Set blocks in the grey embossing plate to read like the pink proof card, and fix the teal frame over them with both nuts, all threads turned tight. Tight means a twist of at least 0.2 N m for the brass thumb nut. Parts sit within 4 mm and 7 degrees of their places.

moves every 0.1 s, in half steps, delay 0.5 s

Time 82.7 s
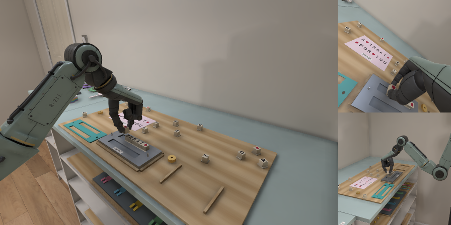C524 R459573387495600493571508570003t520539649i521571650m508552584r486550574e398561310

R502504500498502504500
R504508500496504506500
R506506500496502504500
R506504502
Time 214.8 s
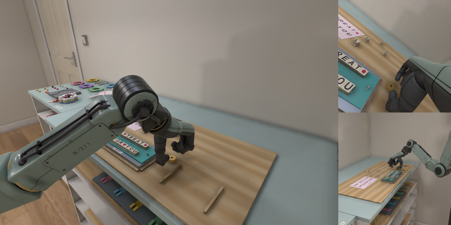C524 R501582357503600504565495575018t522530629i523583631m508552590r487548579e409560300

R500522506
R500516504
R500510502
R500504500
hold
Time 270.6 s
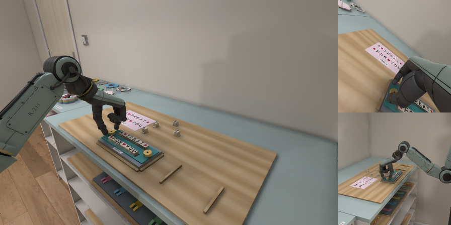C524 R444577395500600500565500576012t519533649i521576651m507553590r487548579e390563304

R528502495i499494498
R523500515i500493497
R503500524i500496498
R485500523i500501500
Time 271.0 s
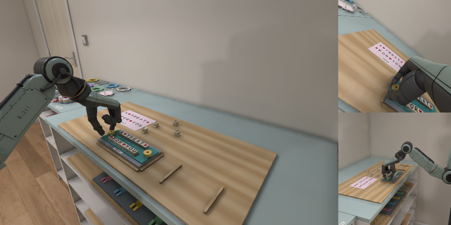C524 R443577391500600500565499576010t520537648i521581651m507553590r487548579e389563301

R481500527
R481502525t505507499
R474502501t505509499
R471500473t504509499
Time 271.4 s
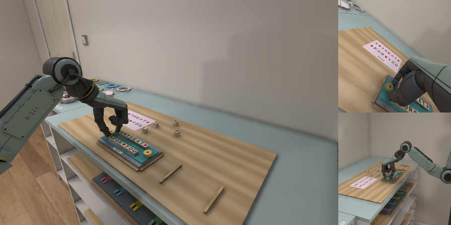C524 R448577391500600500565500576012t518533649i521575649m507553590r487548579e391563304

R491500470t501502500
R517500481t499498500
R527502483i499499500
R529502479
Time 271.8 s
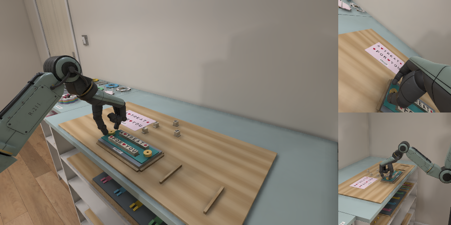C524 R444577395500600500565500576012t519533649i521576650m507553590r487548579e390563304

R526502493i499494499
R523502515i500493499
R505500524
R485500523i500499500
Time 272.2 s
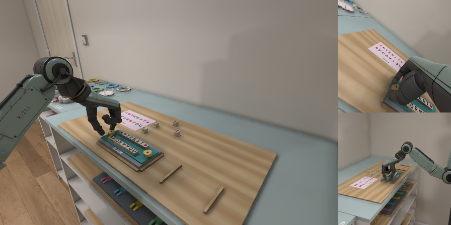C524 R443577391500600501565499576011t521537648i521581650m507553590r487548579e389563301

R479502527t502505500i500501500
R481500527
R474500501t506510499
R471500473t503508499
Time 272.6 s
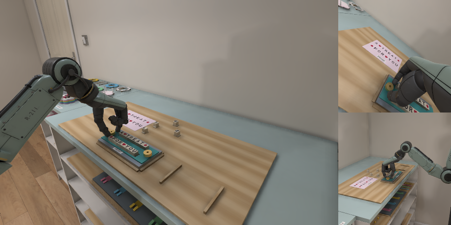C524 R448577391500600500565500576012t519532649i521576650m507553590r487548579e391563304

R491500470t501502499
R517500481t499499500
R527502483t498497500i499500500
R529504477
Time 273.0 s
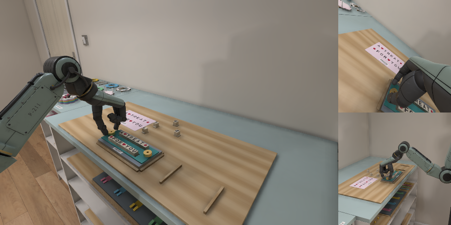C524 R444577395500600500565500576012t519533649i521576650m507553590r487548579e390563304

R523508487
R514508503498498502500t500497500i498502500
R502500512498470500500t500496500i498505500
R493490514498446500500i498505500
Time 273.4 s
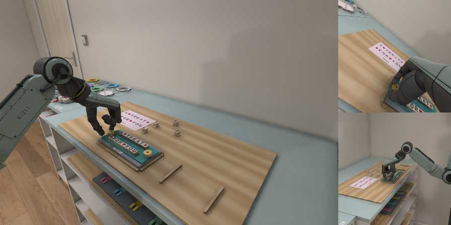C524 R442576391500600501565499576008t520537648i522577650m507553590r487548579e389563301

R498486506500462500500i499503500
R500492500i500501500
R500498498500498500500
hold
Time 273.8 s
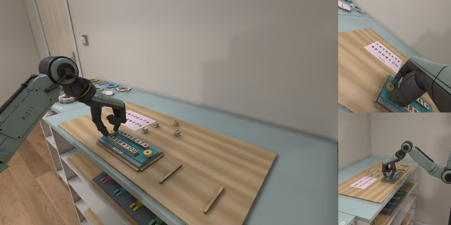C524 R446576390500600501562500579012t519534648i520578650m507553590r487548579e390563302

hold
R500508502
R500516502
R500516502
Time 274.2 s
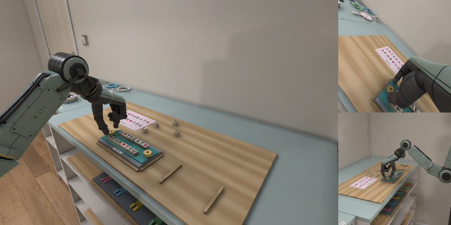C524 R445574391500600500543500590016t519532648i520581650m507553590r487548579e392562304

R500512500t501501500i500499500
R500506500t500504500i500496500
R500502500
Rt500504500i500496500
